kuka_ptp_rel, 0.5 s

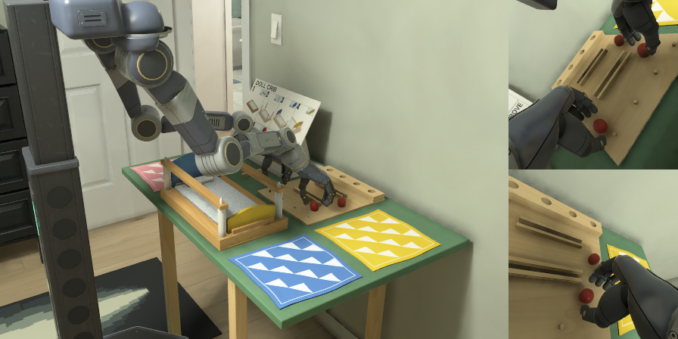R joints -2 36 -35 45 -12 -55 62, 619 -97 42, 0 0 -100, 94 -34 0, 42, tips 15 19 124, 21 75 126, 4 76 125, -13 76 121, -28 78 109. L joints -1 25 -15 58 11 -45 -8, 584 88 42, 0 0 -100, -94 33 0, 42, tips 15 -18 124, 21 -75 126, 4 -75 125, -13 -76 122, -27 -78 110. Torso joints 671. Base. Camera -229 -1321 783, 42 82 -40, 89 -46 0

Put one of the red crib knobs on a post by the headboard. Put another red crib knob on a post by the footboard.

R: PTP_REL {A1 -0.77, A2 0.30, A3 0.01, A4 -3.06, A5 -0.51, A6 2.38, A7 1.36}
R: GRIP(42.2)
L: PTP_REL {A1 -0.34, A2 0.29, A3 -0.02, A4 -2.78, A5 0.29, A6 2.48, A7 -0.24}
L: GRIP(42.0)
